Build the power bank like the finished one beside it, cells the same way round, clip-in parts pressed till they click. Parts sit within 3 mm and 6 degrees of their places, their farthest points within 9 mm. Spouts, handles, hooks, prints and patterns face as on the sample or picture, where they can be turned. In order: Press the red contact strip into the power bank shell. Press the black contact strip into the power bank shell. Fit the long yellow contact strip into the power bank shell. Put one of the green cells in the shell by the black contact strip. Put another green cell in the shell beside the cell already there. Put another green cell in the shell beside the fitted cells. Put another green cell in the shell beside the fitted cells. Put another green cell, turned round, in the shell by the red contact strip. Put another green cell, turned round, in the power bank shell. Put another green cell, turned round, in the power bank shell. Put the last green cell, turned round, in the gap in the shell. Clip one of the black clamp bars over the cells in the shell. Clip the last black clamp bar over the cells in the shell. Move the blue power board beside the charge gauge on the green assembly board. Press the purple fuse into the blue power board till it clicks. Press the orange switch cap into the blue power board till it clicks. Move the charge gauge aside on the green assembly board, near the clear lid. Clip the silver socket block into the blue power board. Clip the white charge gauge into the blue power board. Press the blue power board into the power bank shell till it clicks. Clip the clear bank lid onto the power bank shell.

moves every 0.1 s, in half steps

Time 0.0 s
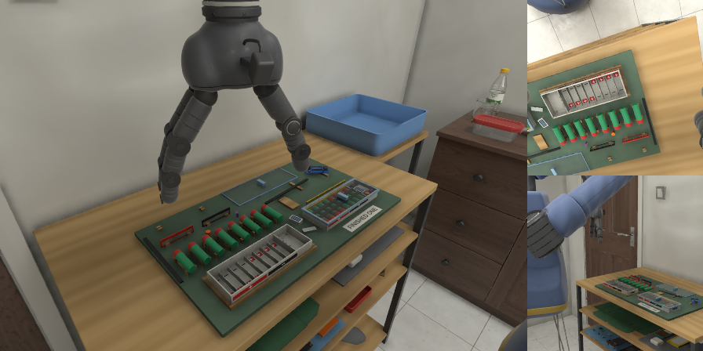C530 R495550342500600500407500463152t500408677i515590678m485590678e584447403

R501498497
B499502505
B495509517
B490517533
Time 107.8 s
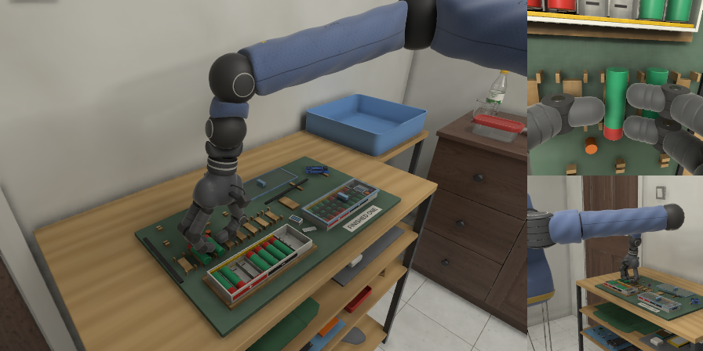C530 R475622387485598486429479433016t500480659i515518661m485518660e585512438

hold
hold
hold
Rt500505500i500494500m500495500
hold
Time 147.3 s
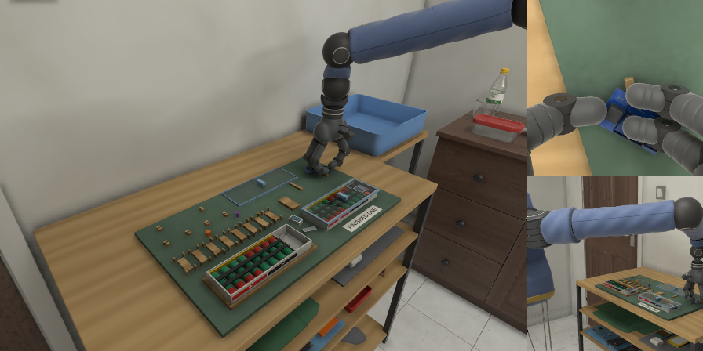C530 R552622476500600500413500451014t500481659i515518660m485517660e651502447

Rt500505500i500495500m500496500
Rt500506500m500495500
Ri500495500m500495500
Rt500498500i500495500m500495500
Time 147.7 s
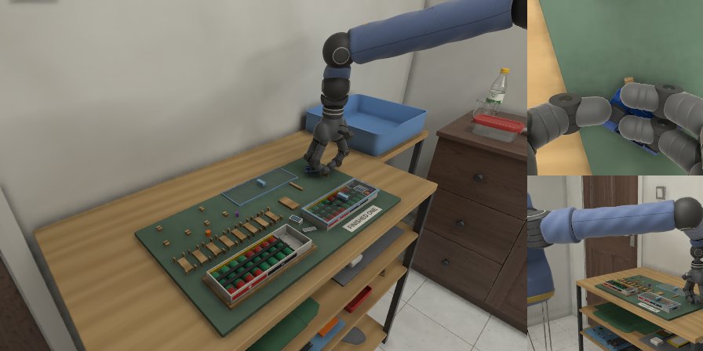C530 R552622476500600500413500451006t500485660i515513660m485514660e651502447

Ri500495500m500500499
R501498497i500495500
Rt500503498i500500499m500499499
Rt500505498i500500498m500497499
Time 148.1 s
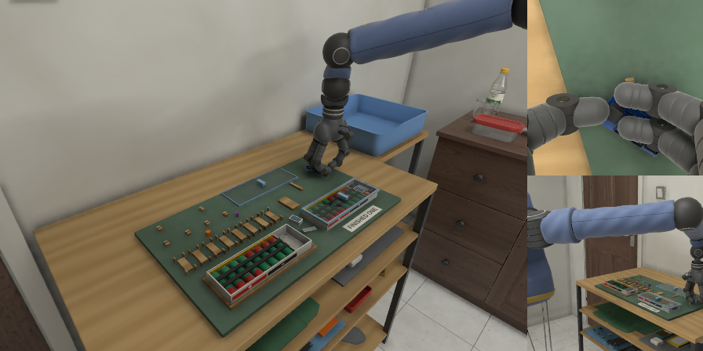C530 R552623476500600500413500451005t500484658i515509660m485513659e651502447

Rt500506497i500499498m500495499
Rt500504498i500499499m500496499
Rt500502499i500501500m500497499
hold
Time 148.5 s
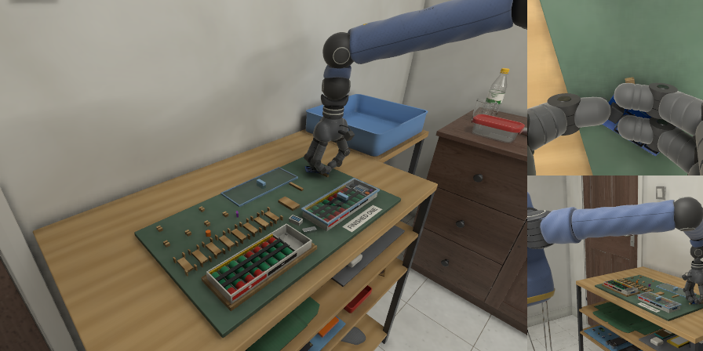C530 R552622476500600500413500451004t500484659i515509659m485514660e651502447

hold
R499492498
R499486496500498500500
R496476495500494500500
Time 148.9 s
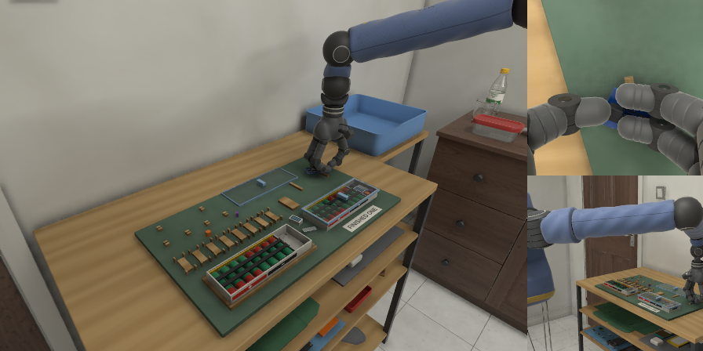C530 R552621476500600500413500450004t500485659i515510659m485513660e651501447

R492468488502488499500t500502499
R475470474500470500500
R460478458500452500500m500497499e466480500
R454488452500436500500e460480500
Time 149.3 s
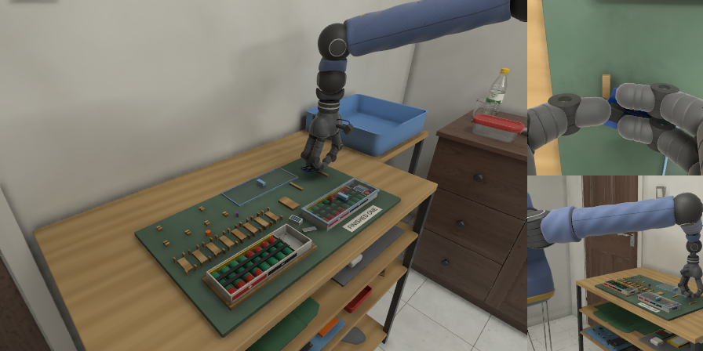C530 R546616470500600500429500430004t500485659i515510659m485513660e648498447

R454492452500426500500t500503498i500499500m500496498e456480499
R459496456498420501500
R460494460498418501500t500504498i500498500m500495498
R465496461500418500500m500495497
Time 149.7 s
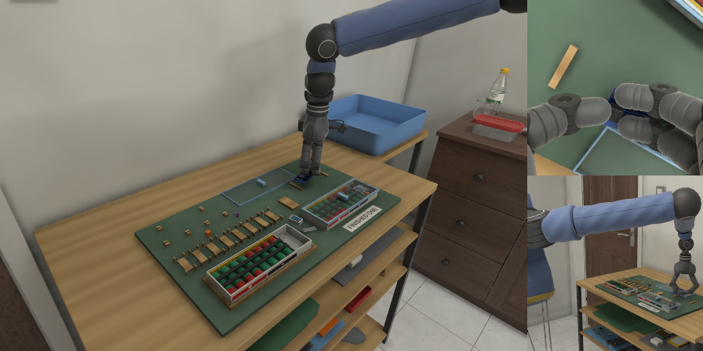C530 R538616461500600500479500402003t500485658i515508659m485514661e640494446

R465498461500418500500i500498499m500494497e461484497
R465498461500420500500t500504498e459482496
R463496461499418503500t500505498e461484495
R463496461498418501500m500493497e461486495
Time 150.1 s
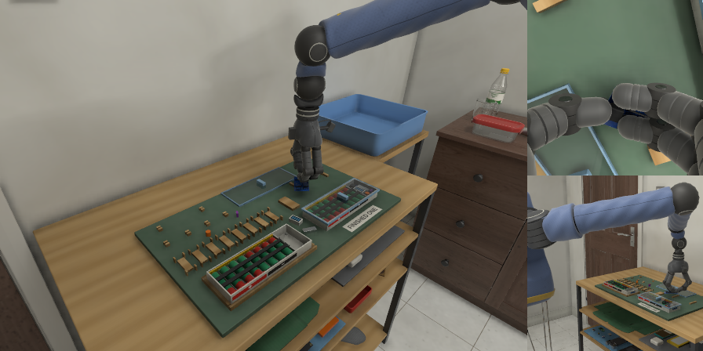C530 R530616454500600500537500407002t500485659i515507658m485514661e631489445

R463494461500418500500e454484493
R462496457500420500500e456484493
R459498456501422502500e453486491
R456496453501428502500
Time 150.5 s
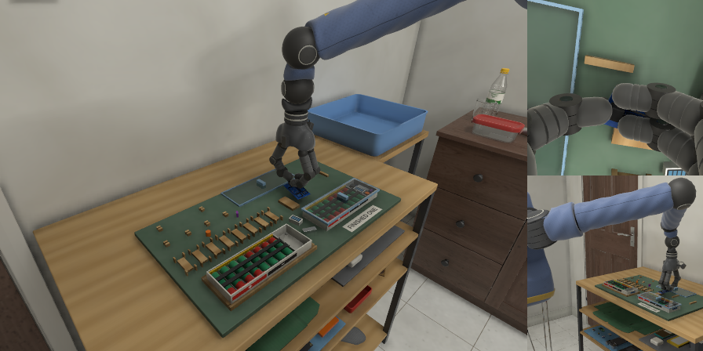C530 R522616445500600500581500442002t500486659i515507658m485514661e622485444

R457496455500438500500
R463500461498454501500
R472504471498472501500
R486502483
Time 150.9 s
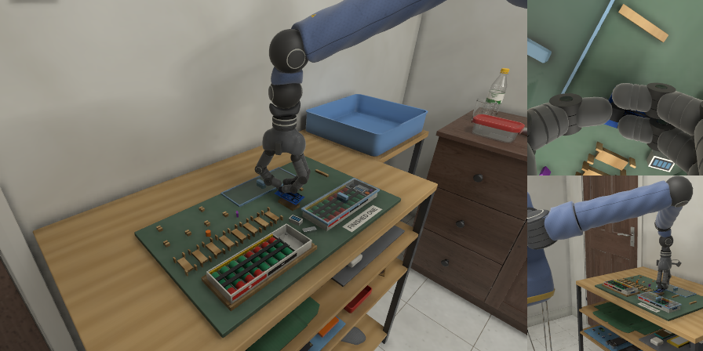C530 R515617438500600500595500468002t500486659i515507658m485514661e613483442

Rt500503499i500500501
R501498497501500502500t500502499i500501501m500494497
hold
hold
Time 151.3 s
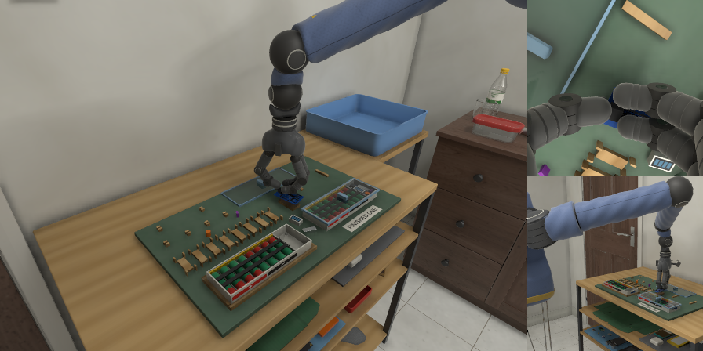C530 R515617438499600500595500469003t500485659i515508659m485513661e613484442

R499506498
R499514498500498500500
R499518498
R499514498502498499500
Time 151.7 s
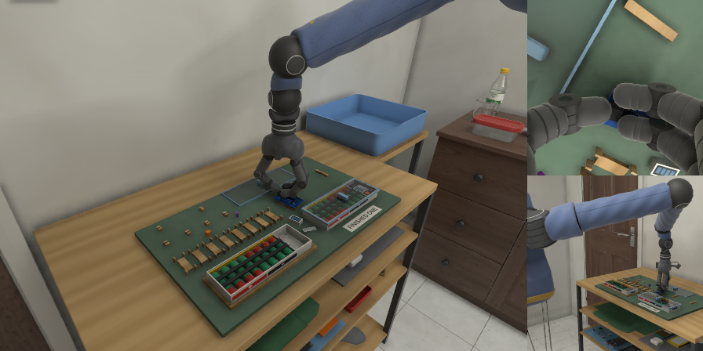C530 R515621438500600500595500469003t500485659i515508659m485513661e612485442

R501510497
R501506496
hold
R499500498
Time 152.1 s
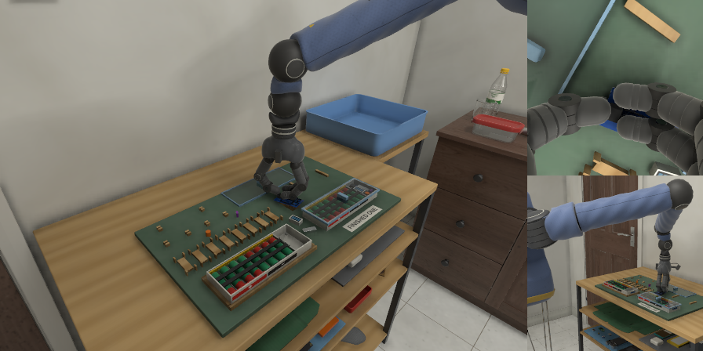C530 R515622438500600500595500470003t500485660i515508659m485513660e612486442

Rt500504498m500495497
Ri500499500m500494497
Rm500496498
Rt500501500m500498500
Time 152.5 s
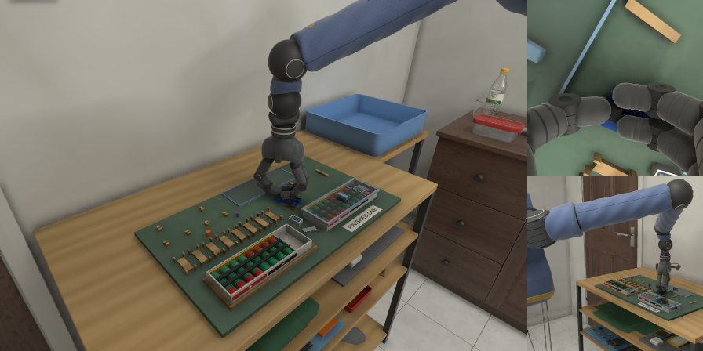C530 R515622438500600500595500470003t500485660i515507659m485513660e612486442

Rt500499500i500501500m500501500
Rt500497500i500503500m500502500
Rt500496500i500505500m500504500
Rt500495500i500506500m500505500
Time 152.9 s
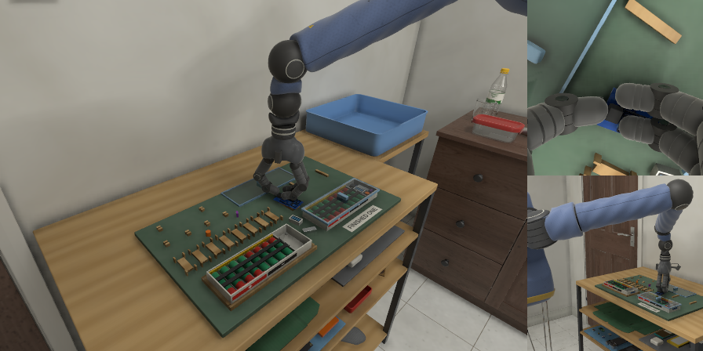C530 R515622438500600500595500470007t500482660i515510659m485515660e612486442

Rt500498499i500507500m500503500
Ri500506501
hold
R499492496t500501500
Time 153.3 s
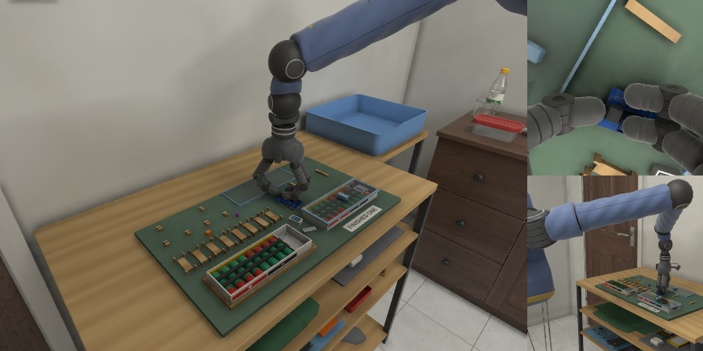C530 R515622438500600500595500470014t500480659i515517659m485517660e612486442

R499488496
R501484497e497490497
R501480497e497490497
R499476498
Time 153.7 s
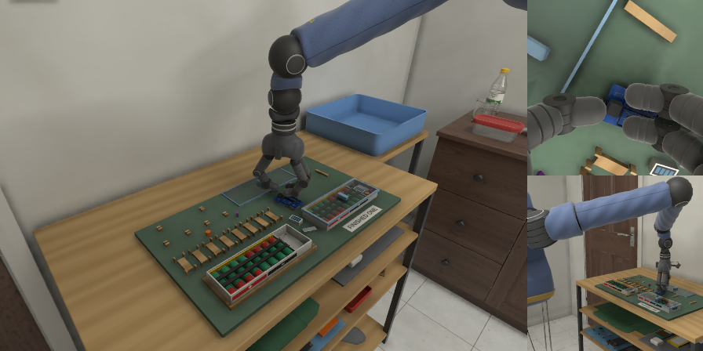C530 R515619438500600501595500470014t500481659i515517660m485517660e612484442

R499480496
R501486497
hold
hold
hold
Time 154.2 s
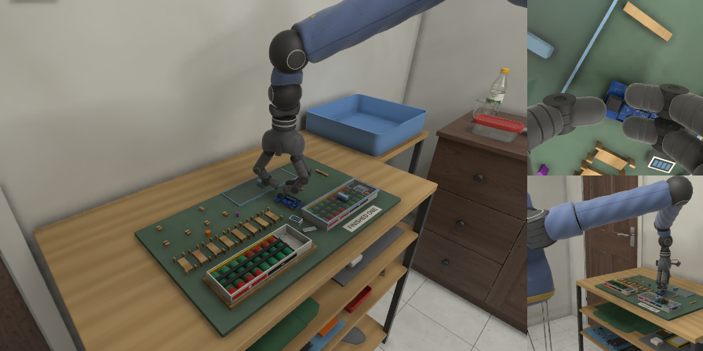C530 R515617438500600500595500470014t500481659i515517660m485517660e613483442

R488492489500508500500
R473486481500520500500
R457486469500540500500
R446492460500558500500
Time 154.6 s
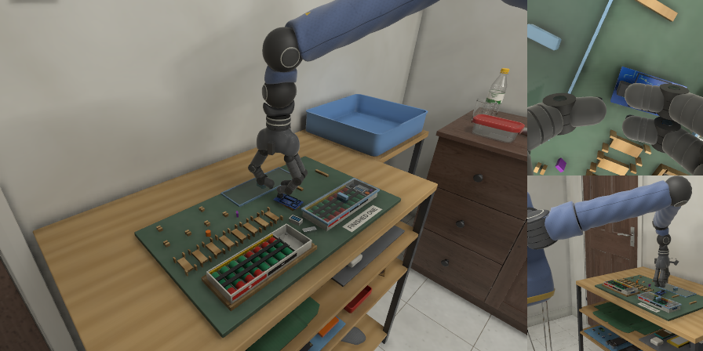C530 R510615435500600500590500456014t500481659i515517660m485517660e609484441

R443496457500572500500e445522492
R443496459500580500500
R443496459500584500500
R443498459500582500500
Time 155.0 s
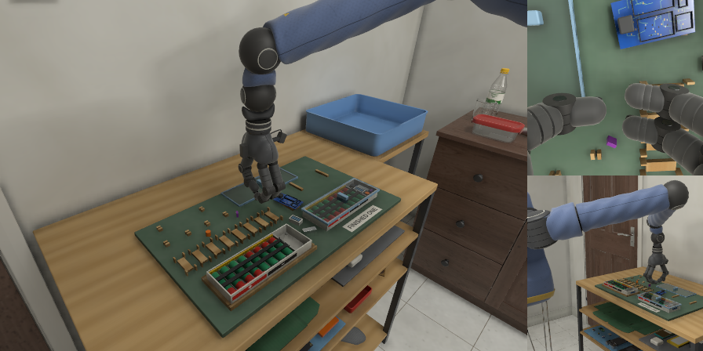C530 R498615427500600500553500415014t500481659i515517660m485517660e598488439

R443498459500578500500e444528488
R443498459500570500500
R451500463500550500500
R464506471502530499500
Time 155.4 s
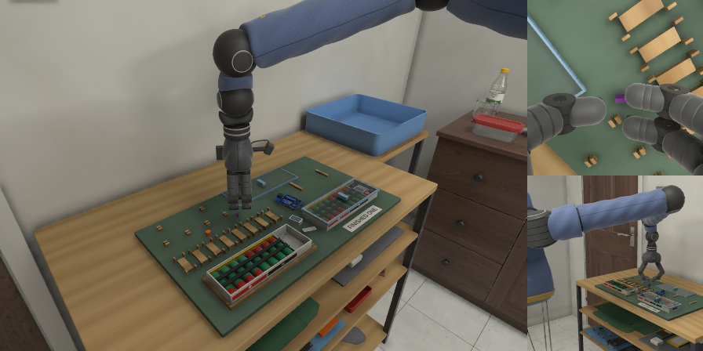C530 R487616419500600499507499400014t500481659i515517660m485517660e587493437

R481502485
R496500493501504502500
hold
hold
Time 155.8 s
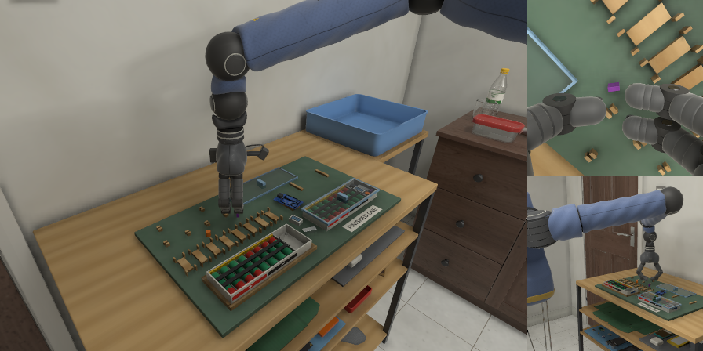C530 R484616418500600500501500400014t500481659i515517660m485517660e585494436

R497510499500498500500
R498524501
R500528500
R500522500
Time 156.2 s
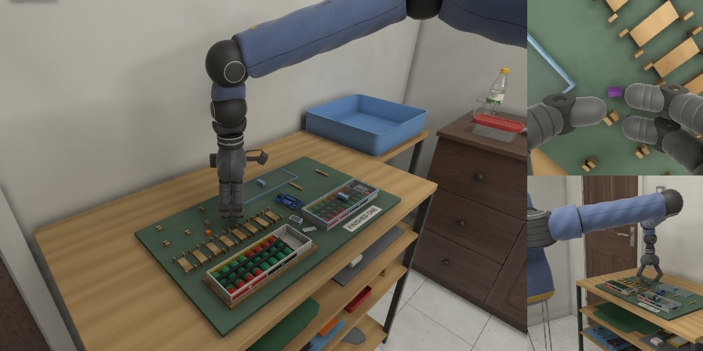C530 R484621418500600500502500400014t500481659i515517660m485517660e584497436

R499514498
R499508496
R499502496
hold
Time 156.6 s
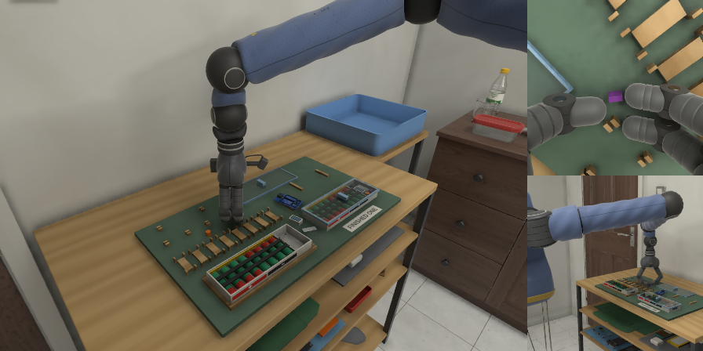C530 R484623418500600500502500400014t500481659i515517660m485517660e584499436

hold
hold
Rt500505500i500496501m500495500
hold
Rt500505500i500495500m500495500
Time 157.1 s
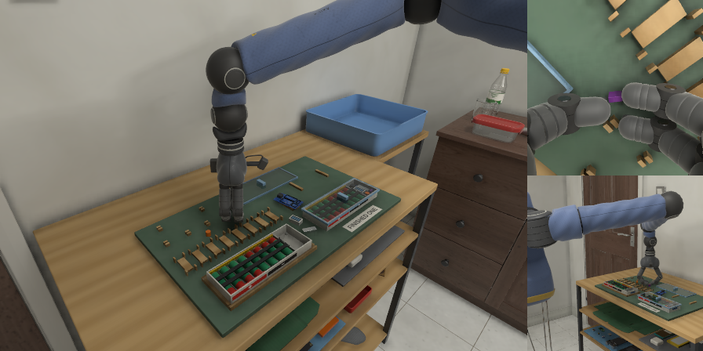C530 R484623418500600500502500400006t500485659i515514661m485514660e584499436

Rt500504500i500494500m500495500
Rt500504500i500495500m500495500
R501498497t500499499i500500499m500495500
Rt500501498i500497498m500500499
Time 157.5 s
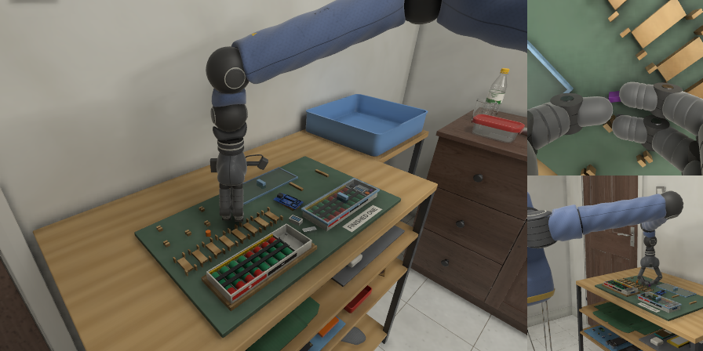C530 R484623418500600500502500400002t500486659i515513661m485508660e584499436

Rt500503497i500496497m500500499
Rt500505497i500495497m500499498
hold
Ri500494497
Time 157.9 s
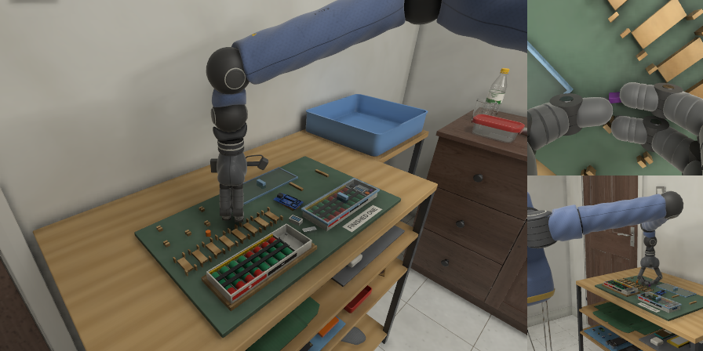C530 R484623418500600500502500400002t500486659i515513661m485508658e584499436

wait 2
R499494498
R501488497
R506476498e504484499
R515466502500506500500
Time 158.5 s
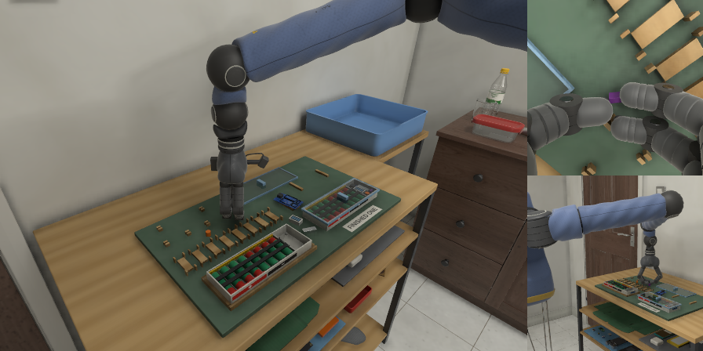C530 R484622418500600500502500400001t500486659i515513661m485507658e584497436

R542468512500522500500
R570478524500538500500
R585488530500550500500e580506528
R587494530499560498500e573486519
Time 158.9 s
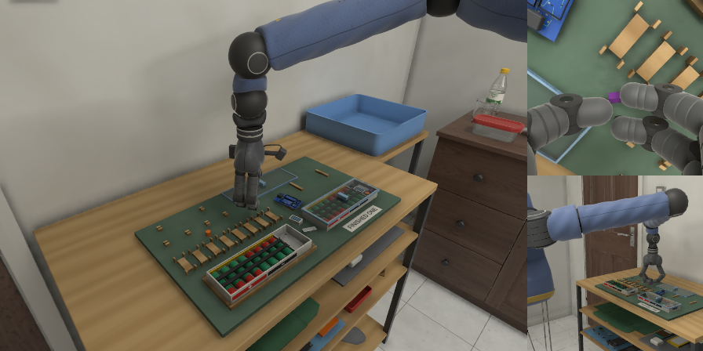C530 R494617422499600500483500401001t500486659i515513661m485507658e598495441

R584498528499564498500e574486517
R584498526499564498500e579500517
R584498528500558500500e588512519
R582498527500548500500
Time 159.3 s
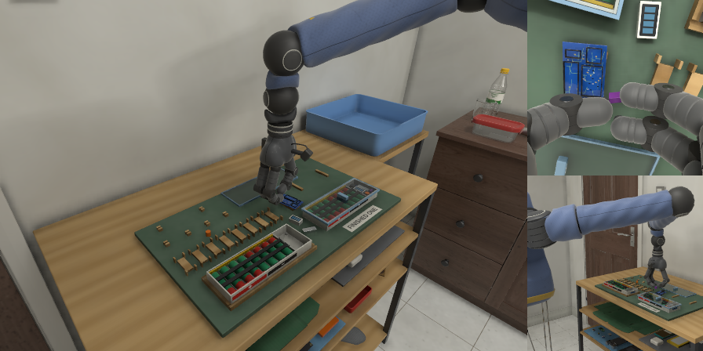C530 R512617428500600500441500419001t500486659i515513661m485507658e615494445

R565500522499532498500
R544504514499518498500
R521502506501508497500
R506500500
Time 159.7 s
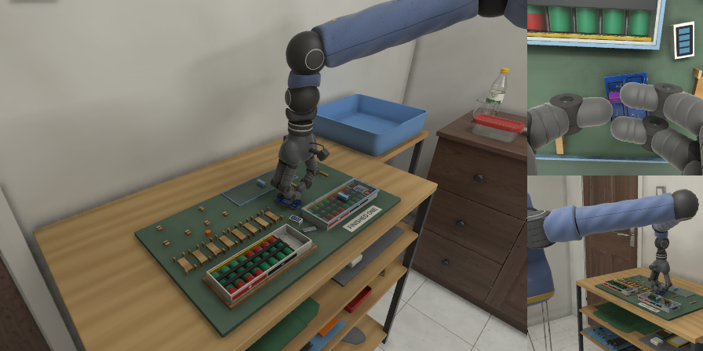C530 R525618433500600500425500433001t500486659i515513661m485507658e625496446

hold
hold
R502504493500496500500
R503510491500494500500
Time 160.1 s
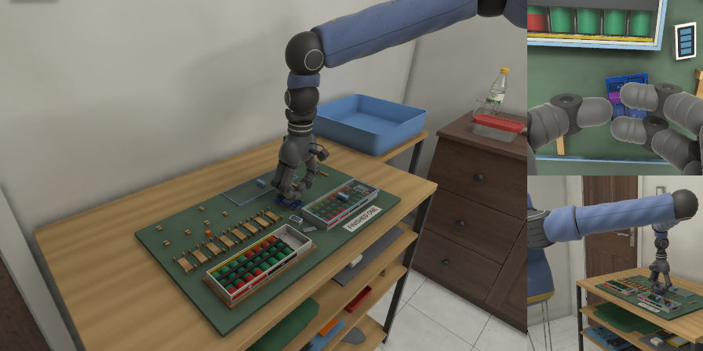C530 R525618433500600500426500433001t500486659i515513661m485507658e625496446

R502512493
R499506496
R499502496
hold
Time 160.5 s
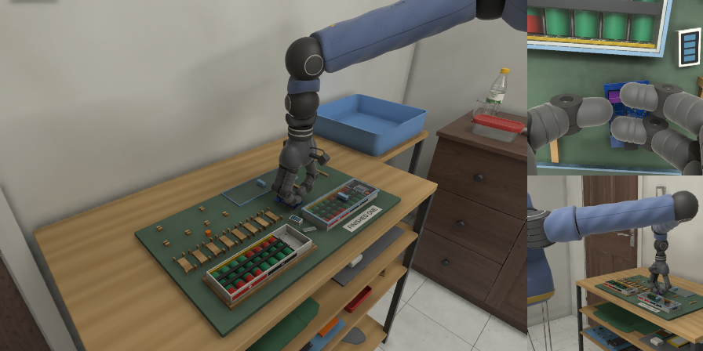C530 R525621432500600500427500431001t500486659i515513661m485507658e625497446

hold
hold
R496496495
R493496490
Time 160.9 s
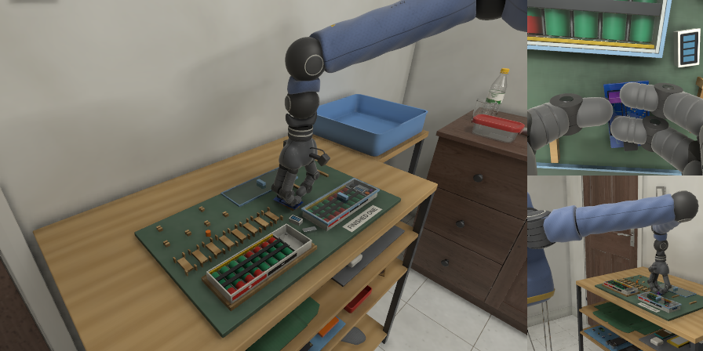C530 R524620432500600500427500431001t500486659i515513661m485507658e624497446

hold
R496496495
hold
hold
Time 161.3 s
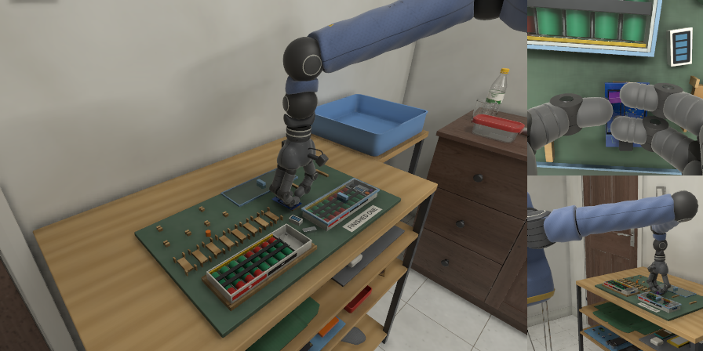C530 R523620431500600500427500431001t500486659i515513661m485507658e623497446

Rt500503499i500495497
Rt500501500i500498499
Rt500499500i500501500m500501500
Rt500498500i500503500m500502500
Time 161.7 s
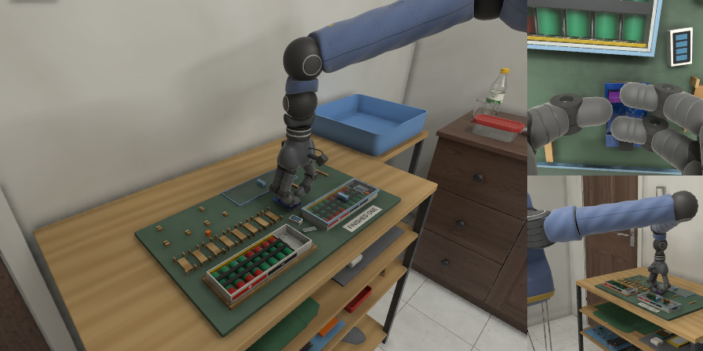C530 R523620431500600500427500431002t500486659i515513661m485507658e623497446

Rt500496500i500504500m500504500
Rt500496500i500504500m500507501
Rm500507502
hold
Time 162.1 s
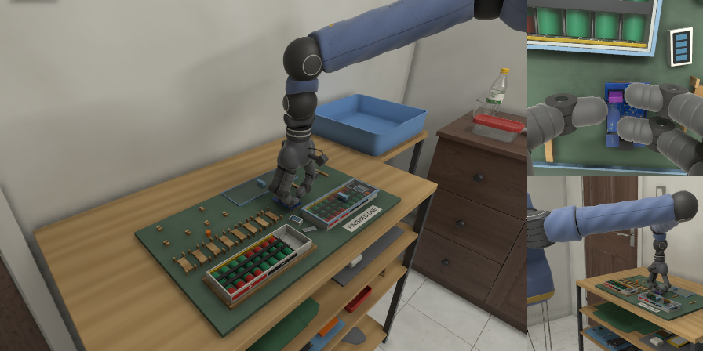C530 R523620431500600500427500431011t500482659i515517661m485514659e623497446

Ri500500499m500503501
hold
hold
R501494497
R501492497
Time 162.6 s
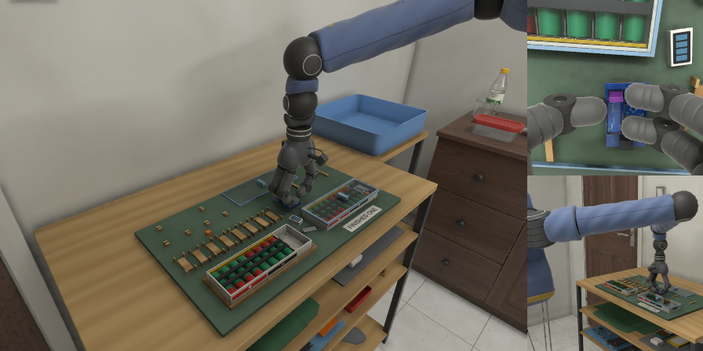C530 R524620431500600500427500431013t500481659i515517660m485516660e623497446

R499490498
R499488496
hold
hold
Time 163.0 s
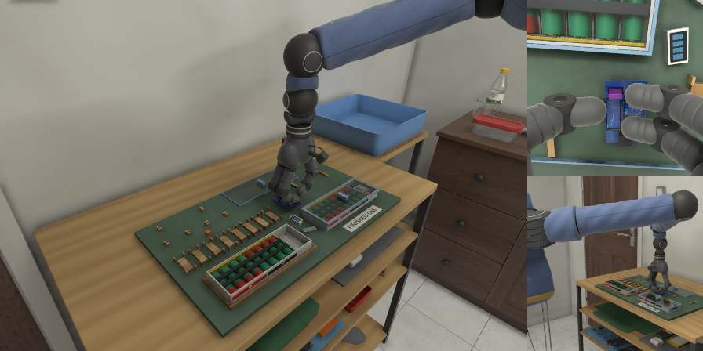C530 R523619431500600500427500431013t500481659i515517660m485517660e624496446

hold
R502498499499508503500t500505500i500496500m500496500
R502498499499518503500t500506500i500495500m500495500e509504501
R502498499499532503500m500495500
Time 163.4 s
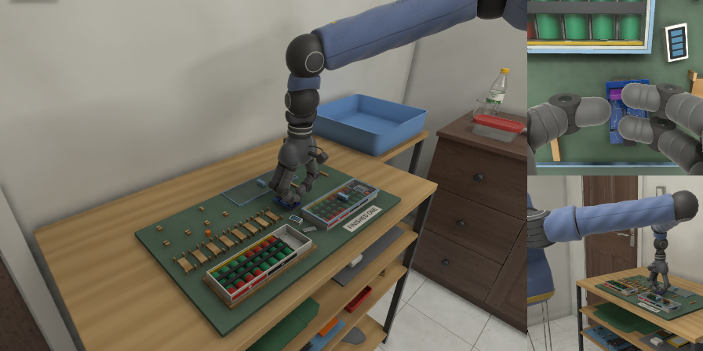C530 R524619431499600499423499436006t500485659i515514660m485514660e625497446

R499498498497540503500t500504500i500495500m500495500
R502502499497536505500t500504500i500495500m500495500
R502502499499526504500t500504500i500495500m500495500
R501502497t500501498i500499499m500498499
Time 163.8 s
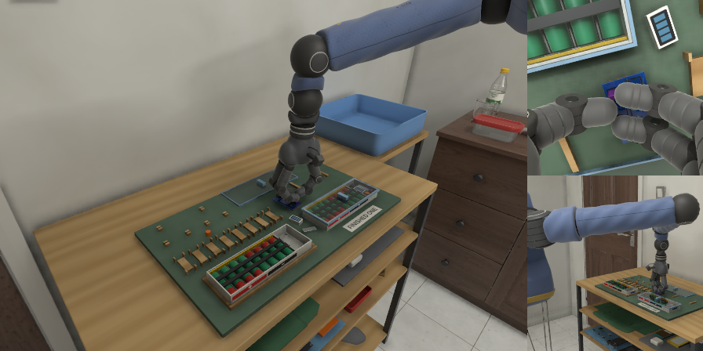C530 R524619431496600498410496458000t500491659i515508660m485507660e628499447

R499502496500504500500t500508495i500493496m500493496
R499504498t500514490i500488493m500488492
R499506498t500519487i500484491m500484490
R501506497
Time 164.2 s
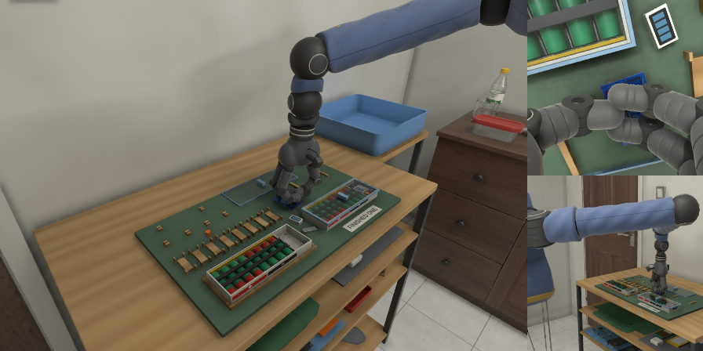C530 R524621431496600498409496458000t500496654i515503656m485503657e628500447

R501508497t500515490m500486492
R501510497t500513491i500489494m500488493
R501514497t500514491i500488494m500487493
R501518497
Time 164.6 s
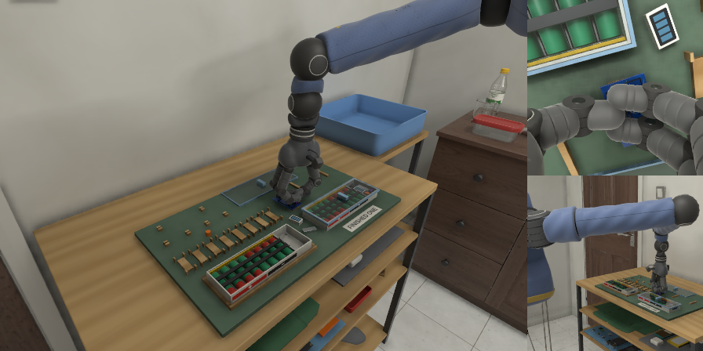C530 R524621431496600498409495458000t500496654i515503656m485503657e628501447

R501522497m500487492
R501528497
R501530497e496510501
Re496512501
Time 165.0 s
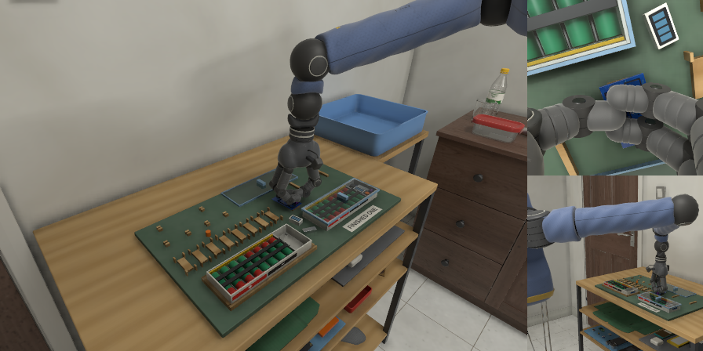C530 R523621431496600498409495458000t500497652i515503654m485503656e628501447

Rm500487493
hold
hold
R504522499
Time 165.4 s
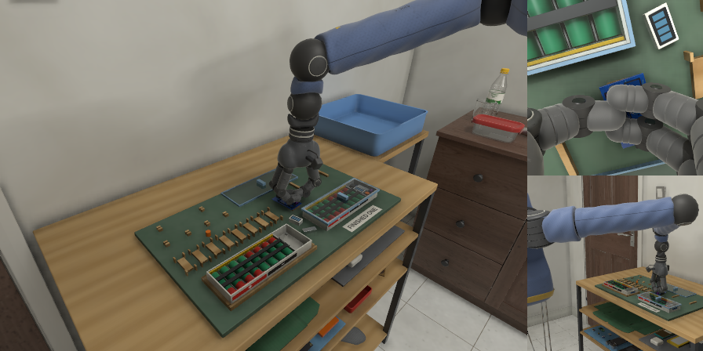C530 R523621431496600498409495458000t500497652i515503654m485503656e628501447

R504514499
R503506497
R501498497
R501490497
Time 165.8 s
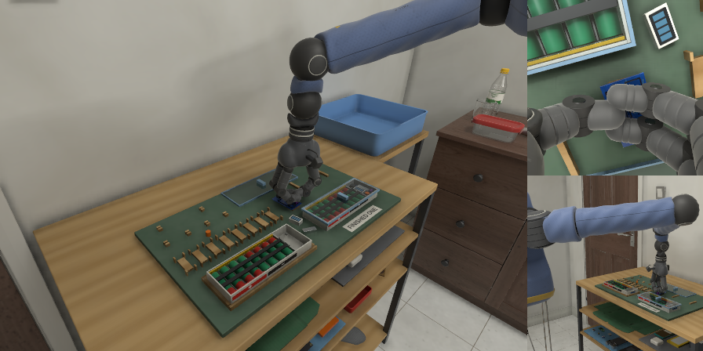C530 R524621432496600498409496458000t500496654i515503656m485503657e628500447

R501484497
R501478496t500510494i500492496m500491495
R501476496t500507496i500494497m500494496
Rm500494497
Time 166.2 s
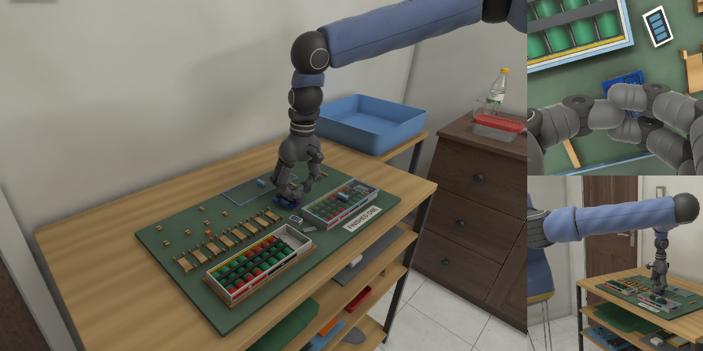C530 R524617431496600498409496458000t500496655i515504658m485504658e629499447

Rt500507496i500494497
Ri500494497
Rt500505497i500495498m500495497
Rt500503498i500497499m500497498
Rt500501499i500499499m500499499
Rt500500499i500499500m500500499
Rt500499500i500501500
Rm500501500
